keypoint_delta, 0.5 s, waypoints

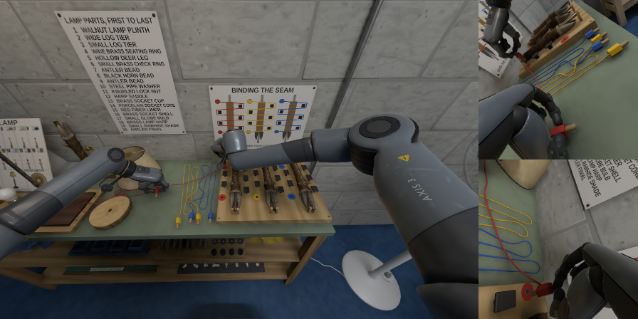R -64 455 561, 20 90 38, -75 -10 65, 0, tips 17 37 108, 24 51 109, 6 44 69, -13 41 62. L -338 530 428, -1 100 5, -94 1 -34, 4, tips 18 -30 108, 25 -57 109, 6 -44 68, -13 -41 60. Base. Head 0 40. Camera 1286, 0 64 77, 100 0 0

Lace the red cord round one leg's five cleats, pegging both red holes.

R501499500t501502499i500498498m500500500r500500500 L487507452505501502498501496t500497499i500503498m500500499r500500500 B500500500
